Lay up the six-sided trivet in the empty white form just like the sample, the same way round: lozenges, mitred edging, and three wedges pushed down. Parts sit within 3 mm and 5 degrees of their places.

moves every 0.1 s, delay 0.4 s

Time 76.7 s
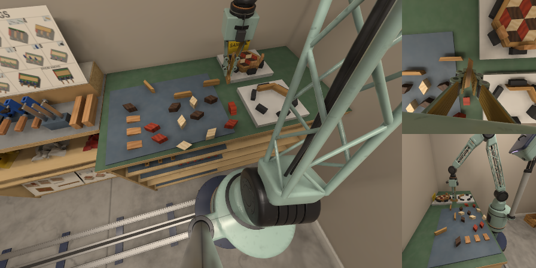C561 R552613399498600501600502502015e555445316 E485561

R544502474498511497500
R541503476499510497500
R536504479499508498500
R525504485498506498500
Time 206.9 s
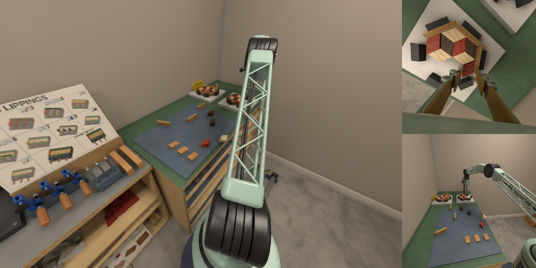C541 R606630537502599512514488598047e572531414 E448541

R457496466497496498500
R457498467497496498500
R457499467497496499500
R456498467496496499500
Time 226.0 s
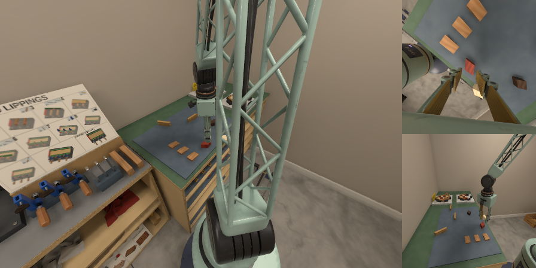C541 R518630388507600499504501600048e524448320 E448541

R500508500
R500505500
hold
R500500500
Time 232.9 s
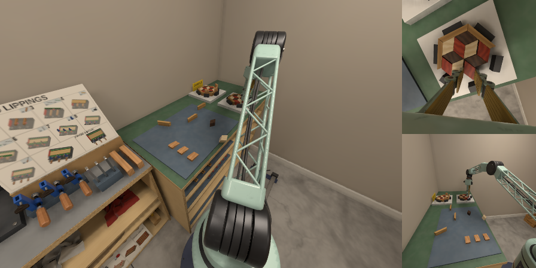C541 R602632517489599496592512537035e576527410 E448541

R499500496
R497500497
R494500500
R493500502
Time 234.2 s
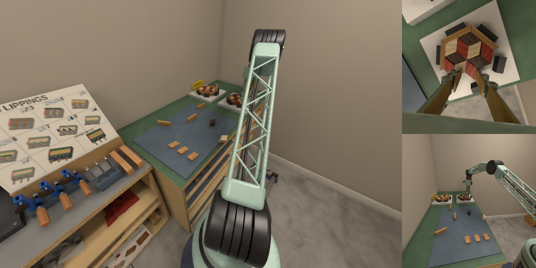C541 R600632517489599496592512537047e575526410 E448541

R474488473500505498500
R468493467501507498500
R464496463501508498500
R461496461500507498500
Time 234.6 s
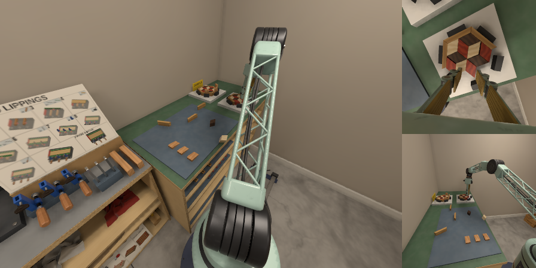C541 R599626514489599496592512536047e572518406 E448541

R461498460500507498500
R461499460499508499500
R461498460499508499500
R461499461499507499500
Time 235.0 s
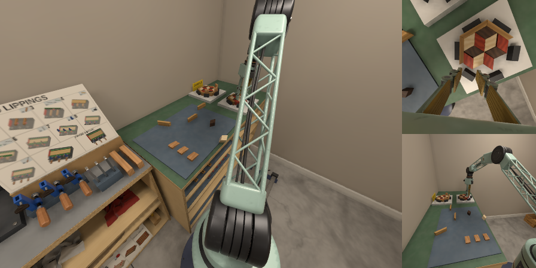C541 R584624500492600500596508526047e561495391 E448541

R461499460499507499500
R462499461499507499500
R461499461500507499500
R461499461500508499500
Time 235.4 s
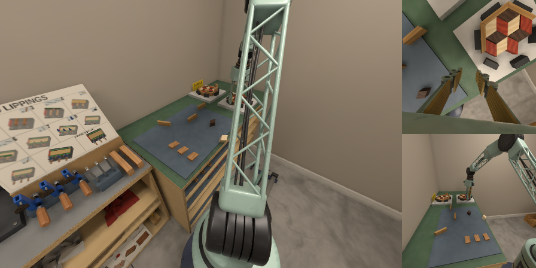C541 R565624479495600503599504513047e550479377 E448541

R461501461499508500500
R462501461499507500500
R464503463499507500500
R467504466500507500500
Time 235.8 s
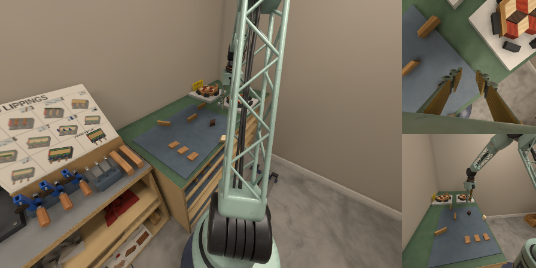C541 R548624462499600506600501501047e540468363 E448541

R476507476499505500500
R486507486499502501500
R494506496498501501500
hold
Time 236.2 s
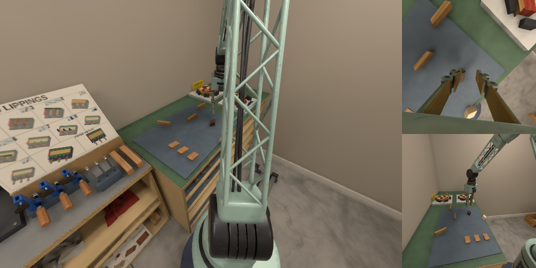C541 R532625445501600508599500489047e531461351 E448541

R500500501499500501500
hold
hold
R500505501
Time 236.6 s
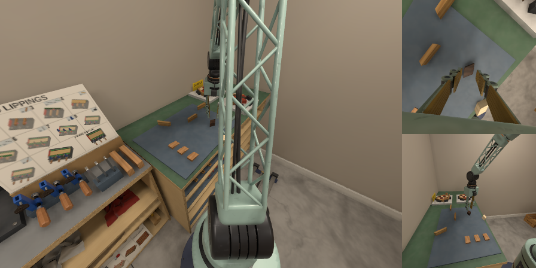C541 R528627441502600507599499487047e529461350 E448541

R501510501500499501500
R501515501
R501517500500499500500
R500516500
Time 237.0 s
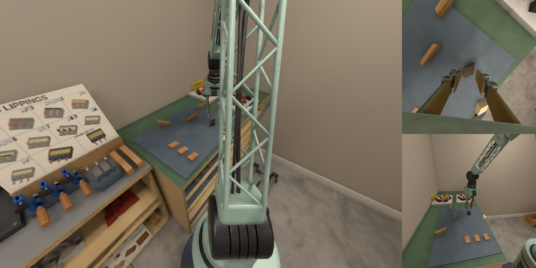C541 R528628442501600507599500487047e529461351 E448541

R500512500
R500508500
R500504500
hold
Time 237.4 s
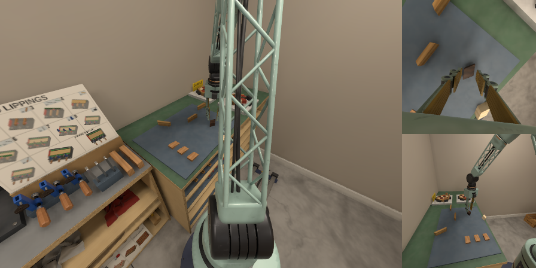C541 R529635442500600507599500488047e530464356 E448541

R500500500
R500501500500500500483
hold
hold
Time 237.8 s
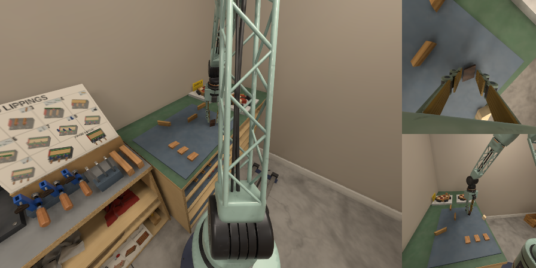C541 R528637442501600507599500488047e530464357 E448541

hold
hold
R500499500500500500494
hold
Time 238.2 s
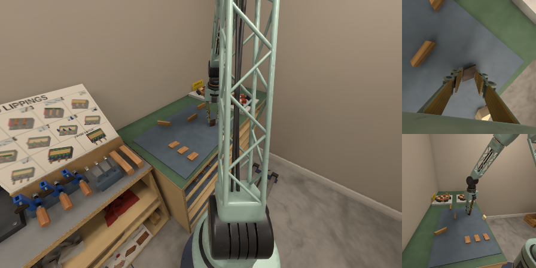C541 R528637442501600507599500488036e530465358 E448541

hold
hold
R500495500
R500488500
R500479500
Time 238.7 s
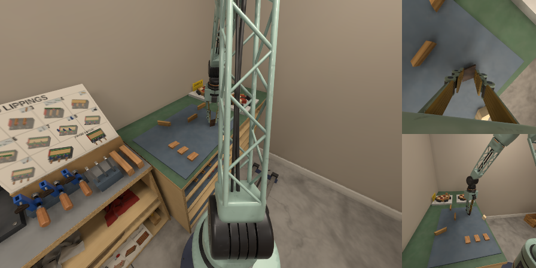C541 R528637442501600507599500488035e530464357 E448541

R502474502500501500500
R510471509499503501500
R520473518499506502500
R529481527499507502500
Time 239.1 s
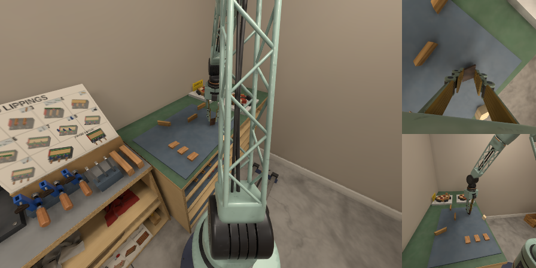C541 R528632442501600507599500488035e530462354 E448541

R535489532500508502500
R538495535500508501500
R539498535501508501500
R539501536501508501500
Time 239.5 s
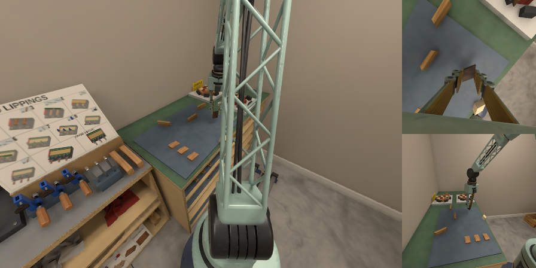C541 R536620449499600506598502481035e534461352 E448541

R539501535502508501500
R538501536502508501500
R539501536502508501500
R539502535501508501500
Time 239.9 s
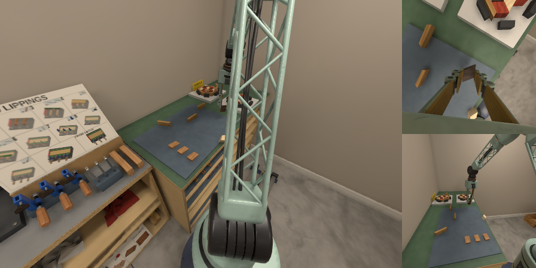C541 R553619464496600505595505469035e543468363 E448541

R538502535501508501500
R538501535502508501500
R539502535502508501500
R539502536501508501500
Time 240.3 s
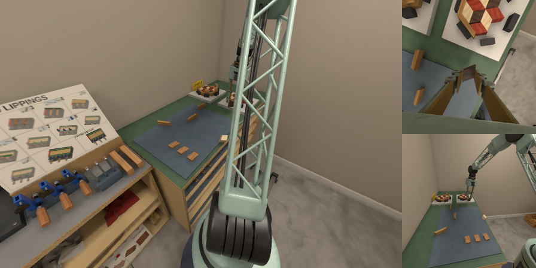C541 R570619480493600505590508458035e553478374 E448541

R538504535501508501500
R535505532501507500500
R530505528502506500500
R521506520502505500500
